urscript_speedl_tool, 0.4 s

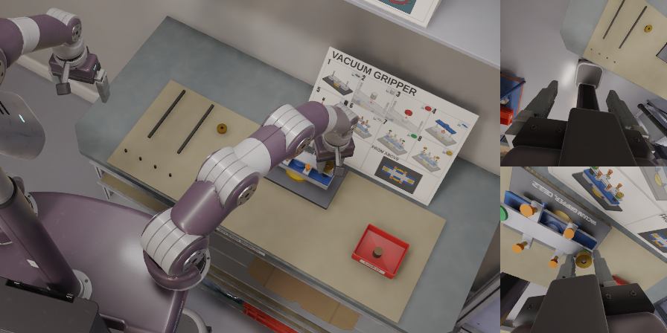R 252 1512 806, 0 100 -1, 98 0 21, 36. L -348 1257 858, 0 100 0, 97 0 -25, 94. Base. Camera 1627, 3 88 47, 100 -3 0

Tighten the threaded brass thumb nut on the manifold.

speedl(in_tool([-0.001, 0.000, 0.001, -0.01, 0.00, -2.15]), a=5) # right
rq_move(157) # right
speedl(in_tool([0.000, 0.000, 0.000, 0.00, 0.00, 0.00]), a=5) # left
rq_move(0) # left
set_base([0.000, 0.000, 0.000])
